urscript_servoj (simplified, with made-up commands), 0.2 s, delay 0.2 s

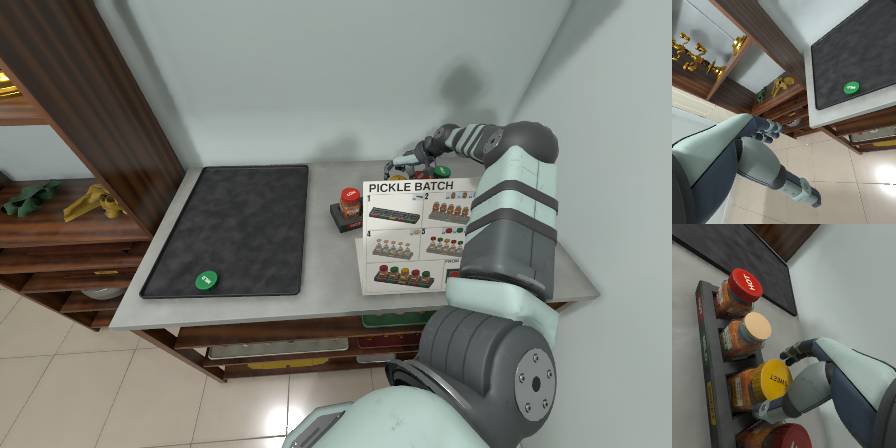R joints 132 58 -18 58 -24 -41 -57, 490 -604 119, 1 0 -100, 96 27 1, 67, tips 12 -1 104, 20 79 105, 5 79 106, -8 34 55. L joints 170 54 55 138 73 -17 -11, 380 227 321, 0 0 -100, -100 0 0, 81, tips 13 10 103, 18 -89 104, 3 -89 105, -11 -90 102. Torso joints 711. Base. Head -39 49. Camera 114 -51 641, 51 -41 -75, -63 -78 0
right: servoj([2.3050, 1.0051, -0.3118, 1.0053, -0.4167, -0.7168, -0.9953])
right: rq_move(44)
right: set_thumb([0.012, -0.001, 0.104])
right: set_index([0.020, 0.079, 0.105])
right: set_middle([0.005, 0.079, 0.106])
right: set_ring([-0.008, 0.034, 0.055])
left: servoj([2.9620, 0.9375, 0.9643, 2.4014, 1.2754, -0.2957, -0.1943])
left: rq_move(0)
left: set_thumb([0.013, 0.010, 0.103])
left: set_index([0.018, -0.089, 0.104])
left: set_middle([0.003, -0.089, 0.105])
left: set_ring([-0.011, -0.090, 0.102])
set_torso([0.711])
set_base([0.000, 0.000, 0.0000])
set_head([-0.6756, 0.8489])

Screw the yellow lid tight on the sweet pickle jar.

right: servoj([2.2010, 1.0448, -0.2040, 0.8791, -0.4751, -0.8485, -1.0373])
right: set_middle([0.005, 0.078, 0.106])
left: servoj([2.9630, 0.9384, 0.9643, 2.4024, 1.2763, -0.2961, -0.1945])
set_base([0.000, 0.000, -0.0003])
set_head([-0.6744, 0.8487])
